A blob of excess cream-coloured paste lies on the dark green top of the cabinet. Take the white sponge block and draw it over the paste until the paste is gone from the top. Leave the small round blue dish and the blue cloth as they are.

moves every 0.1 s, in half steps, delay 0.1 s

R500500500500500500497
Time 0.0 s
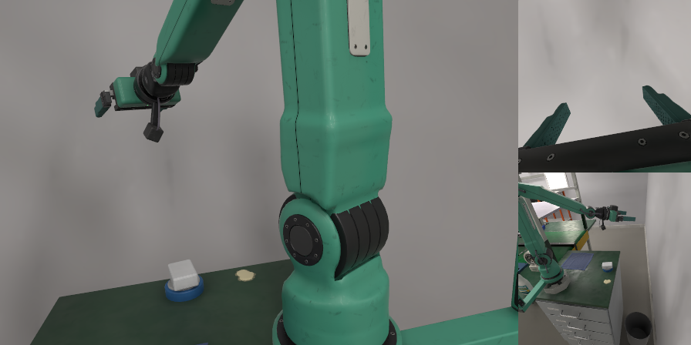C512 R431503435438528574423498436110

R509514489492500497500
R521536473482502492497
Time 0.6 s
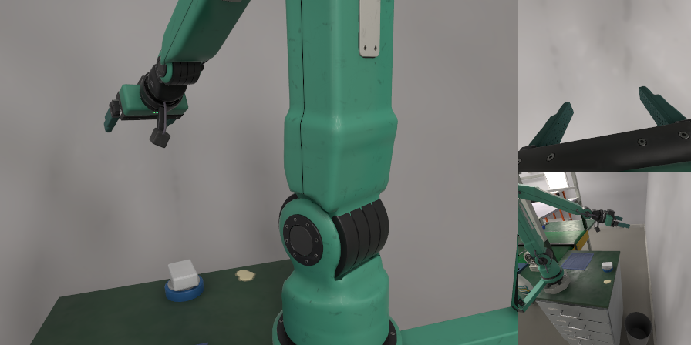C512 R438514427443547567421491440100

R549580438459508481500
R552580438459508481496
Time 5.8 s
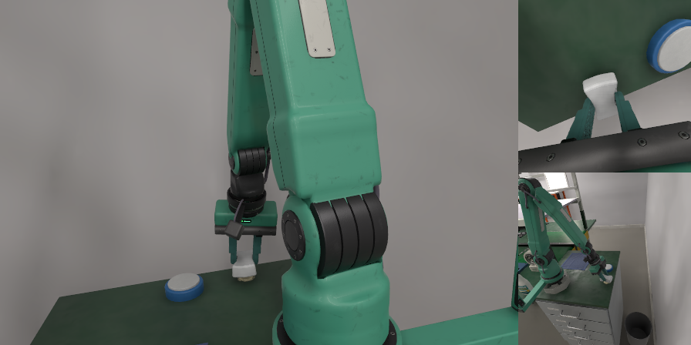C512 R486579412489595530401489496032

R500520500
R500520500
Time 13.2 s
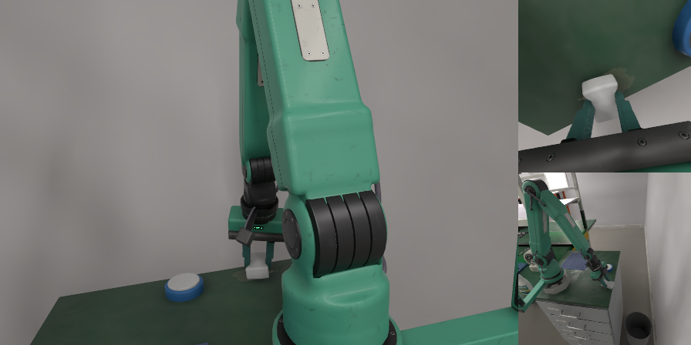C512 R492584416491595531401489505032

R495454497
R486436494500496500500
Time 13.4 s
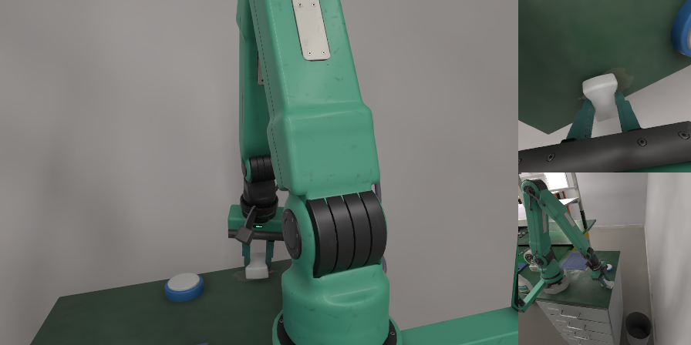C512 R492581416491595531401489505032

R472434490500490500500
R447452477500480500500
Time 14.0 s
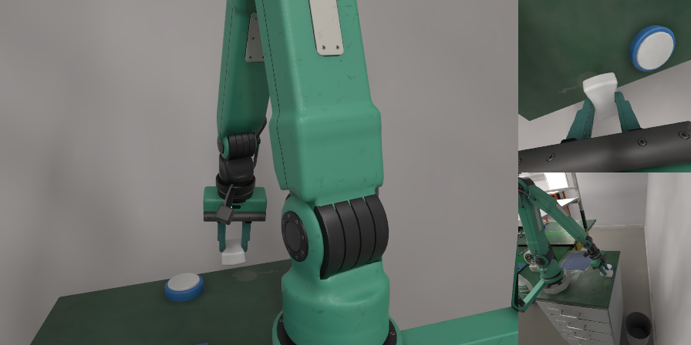C512 R477572410486595529402490485032

R399504456500466500500
R406510458500468500500
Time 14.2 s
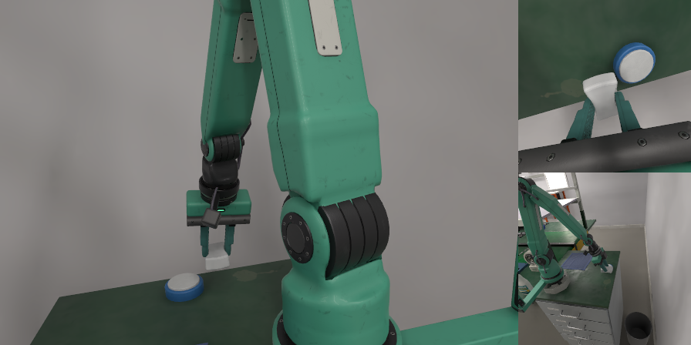C512 R469573406483595527404490475032

R417518461500472500500
R441528472500480500500
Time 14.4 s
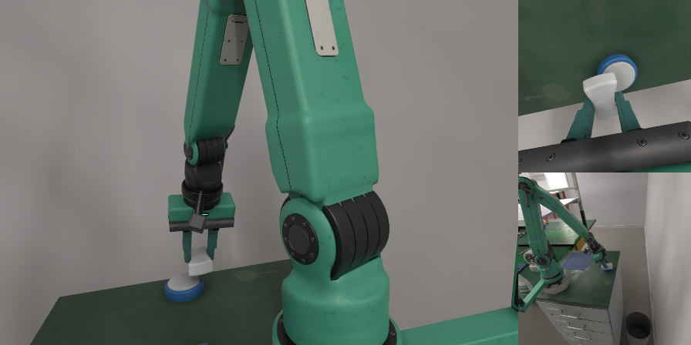C512 R463573404481595525406490468032

R466534482
R485526492
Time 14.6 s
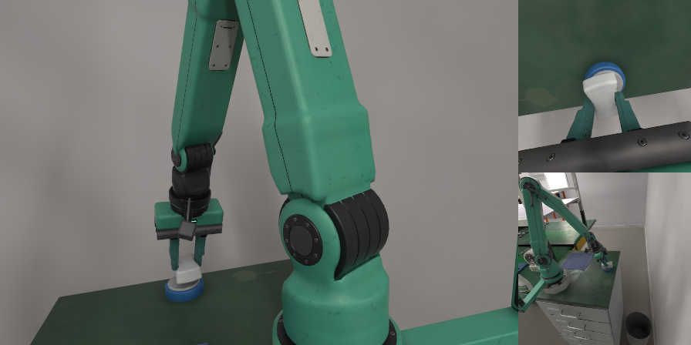C512 R458577402479595524408490462032

hold
hold
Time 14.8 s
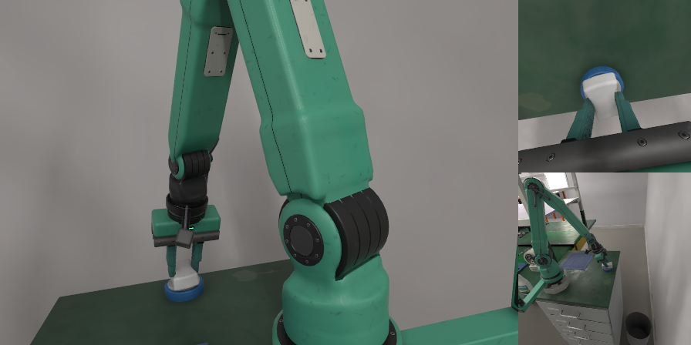C512 R457578401479595524408489462032

hold
R499502499
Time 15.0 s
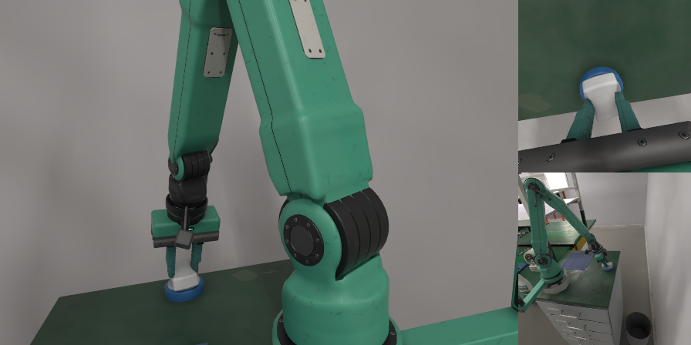C512 R457578401479595524408489462032

hold
R499502499
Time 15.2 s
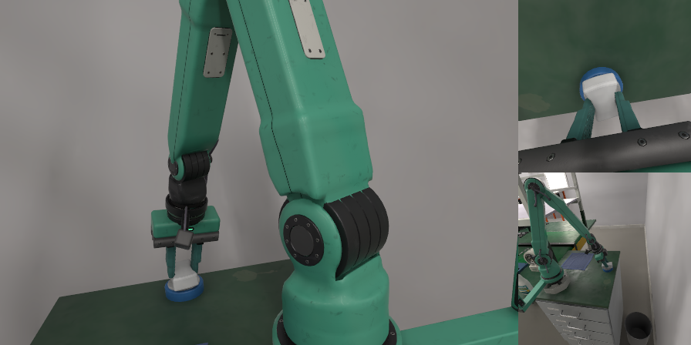C512 R457578401479595524408489462032

R499502499
hold
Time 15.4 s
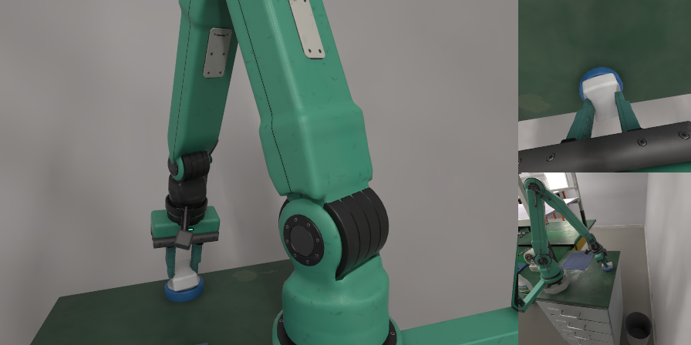C512 R457578401479595524408489462032

hold
R499502499500500500534
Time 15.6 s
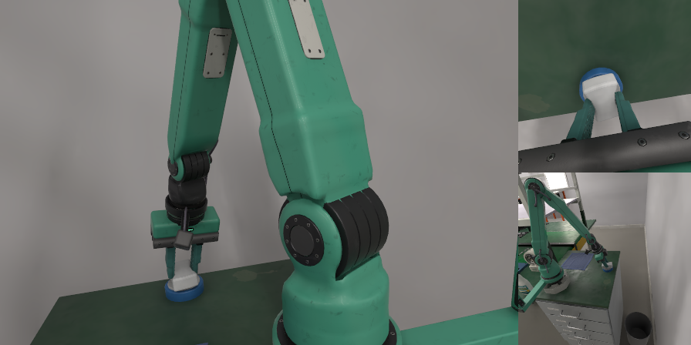C512 R457578401479595524408489462032

hold
hold
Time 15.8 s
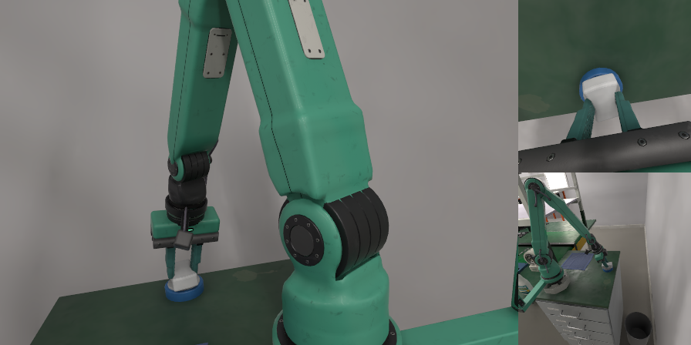C512 R457579401479595524408489462036

hold
hold
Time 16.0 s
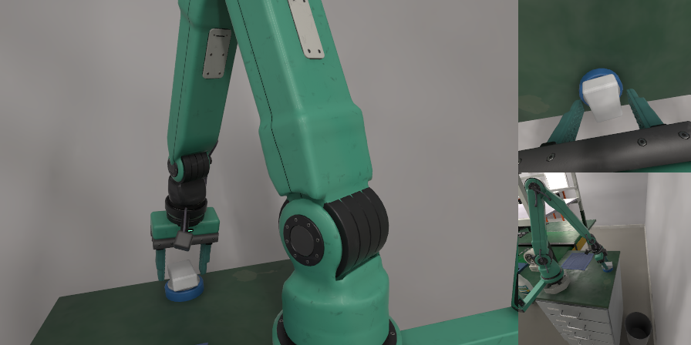C512 R457579401479595524408489462066

hold
R501488499500500500511
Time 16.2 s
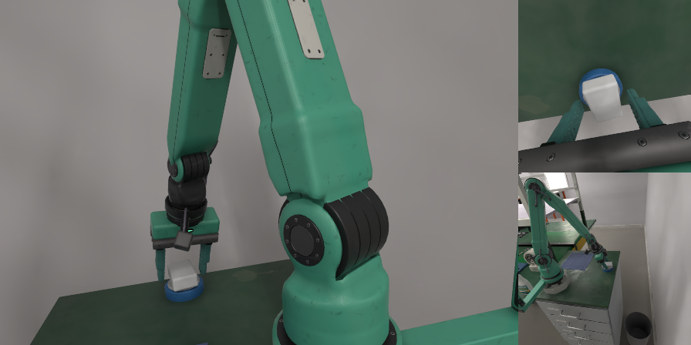C512 R457579401479595524408489462066

R507468493
R511444488500500500515
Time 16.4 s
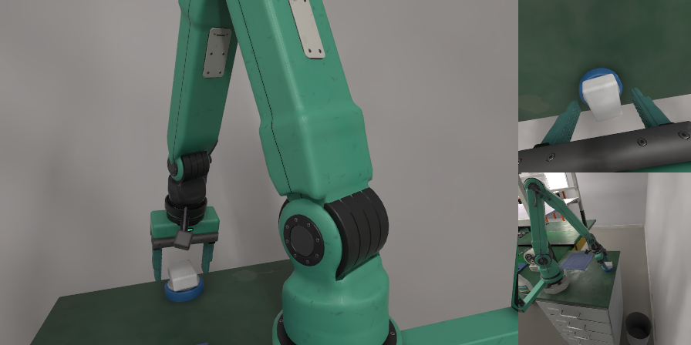C512 R457577401479595524408489462077

R515426484
R517418483500500500513
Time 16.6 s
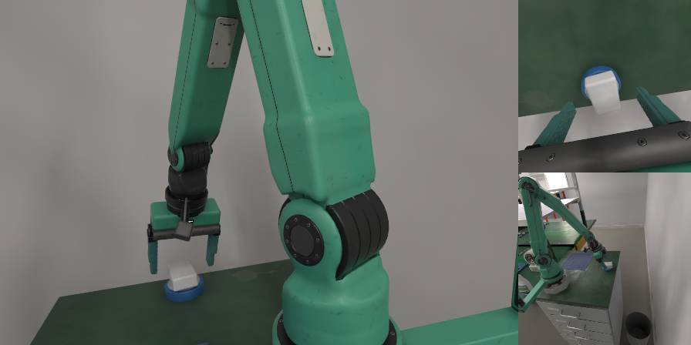C512 R458571399479595524408489462092

R517418483
R514428485500500500505
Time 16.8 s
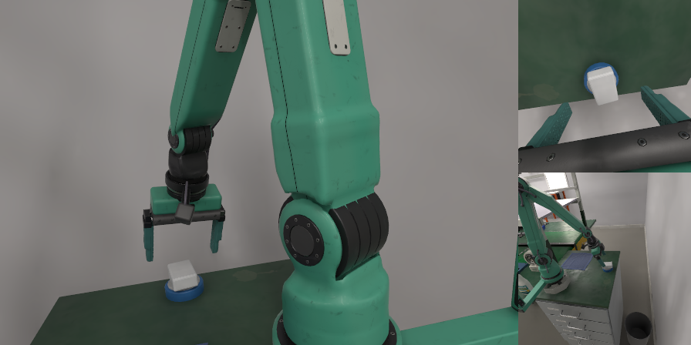C512 R460564398479595524408489462105

R511444488
R506464492
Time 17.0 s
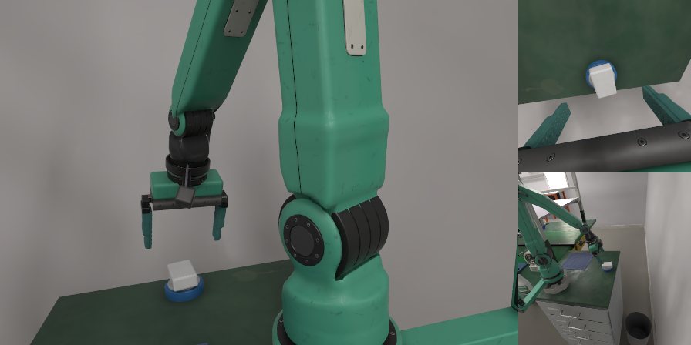C512 R461559397479595524408489462110

hold
R501494499
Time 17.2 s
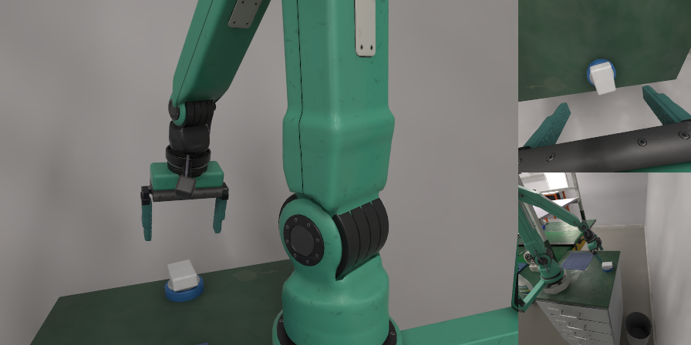C512 R461556396479595524408489462110

hold
hold
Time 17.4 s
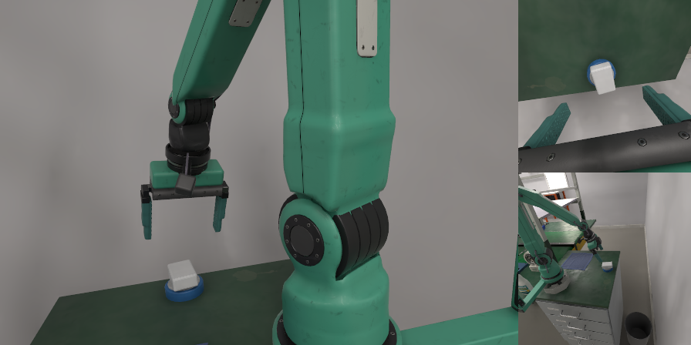C512 R461556396479595524408489462110

hold
hold
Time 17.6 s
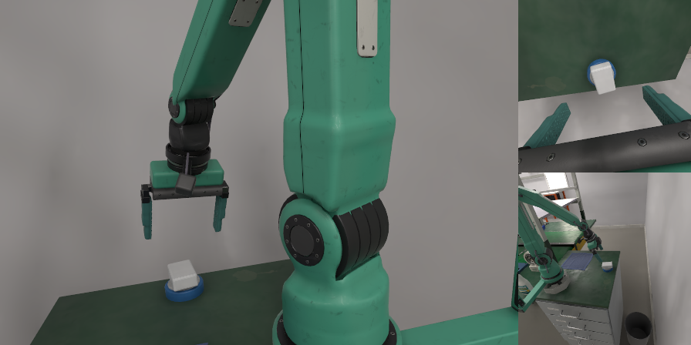C512 R461556396479595524408489462110

hold
R501498501
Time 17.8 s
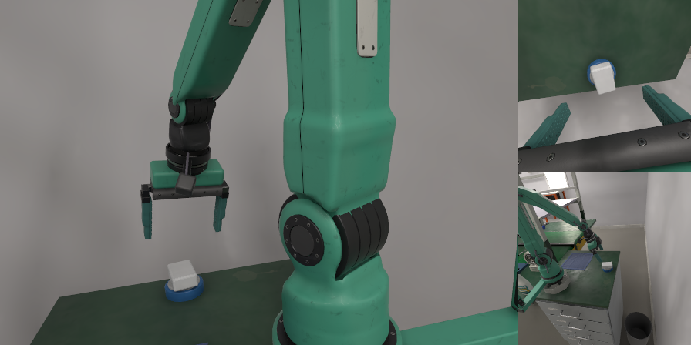C512 R461556396479595524408489462110

hold
hold
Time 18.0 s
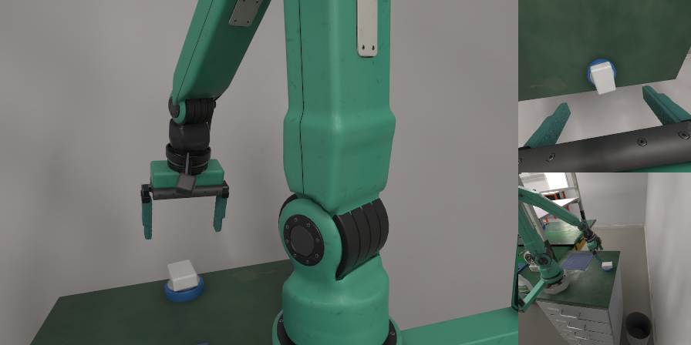C512 R461556396479595524408489462110

R500500500
hold
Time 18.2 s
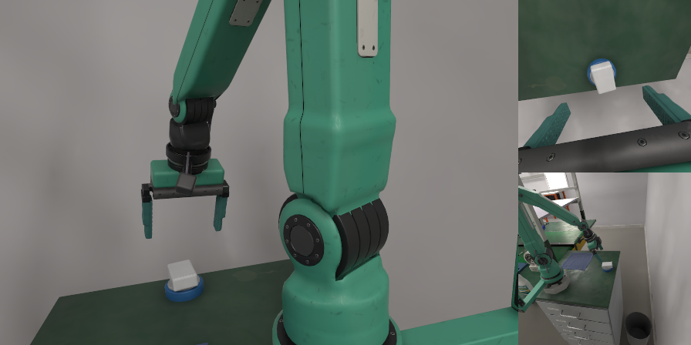C512 R461556396479595524408489462110

hold
hold
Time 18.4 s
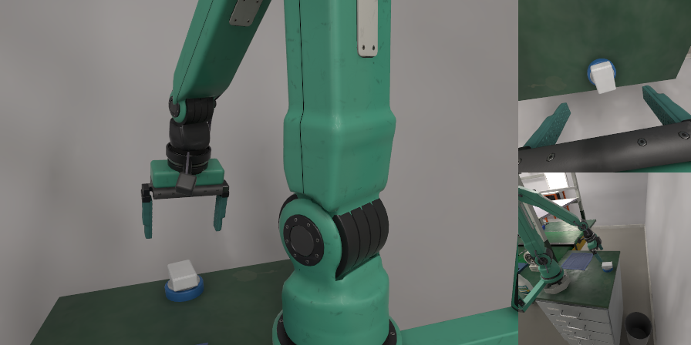C512 R461556396479595524408489462110

hold
hold
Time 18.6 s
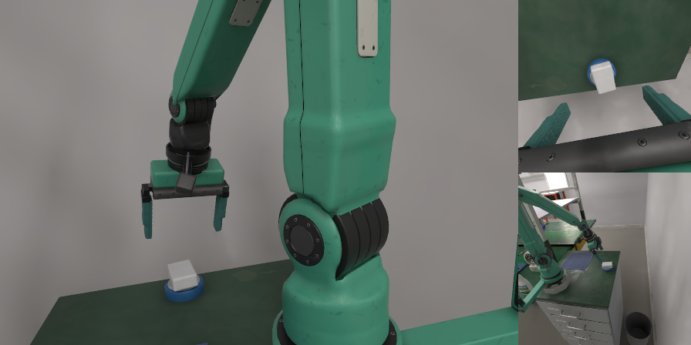C512 R461556396479595524408489462110

hold
hold
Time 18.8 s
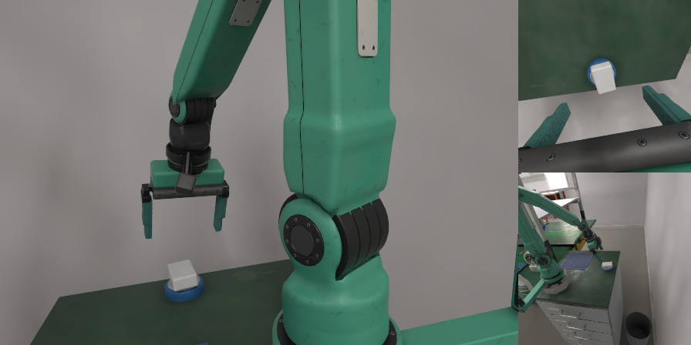C512 R461556396479595524408489462110

hold
hold
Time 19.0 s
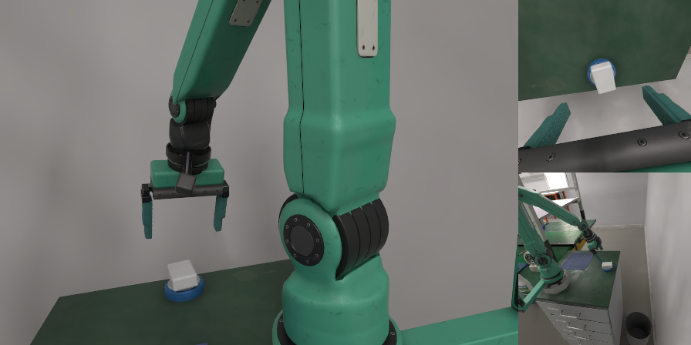C512 R461556396479595524408489462110

hold
hold
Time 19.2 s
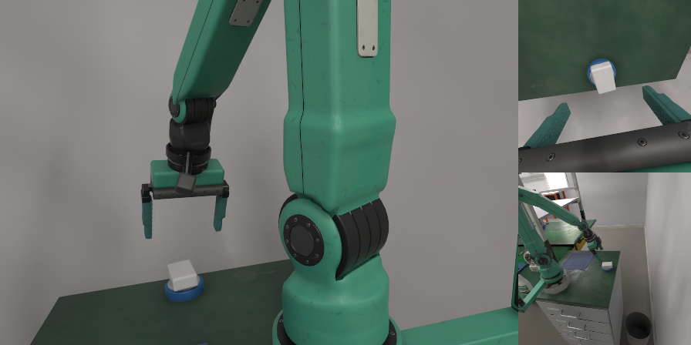C512 R461556396479595524408489462110

hold
hold
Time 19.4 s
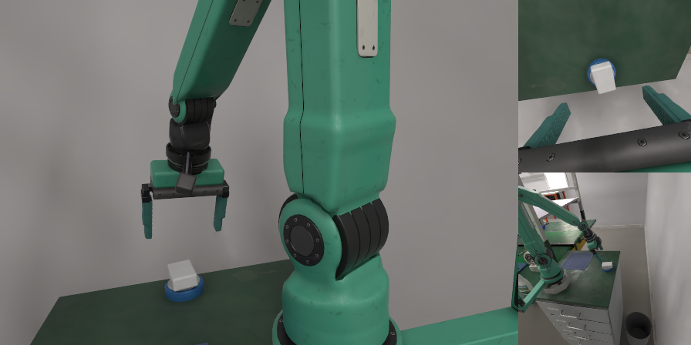C512 R461556396479595524408489462110

hold
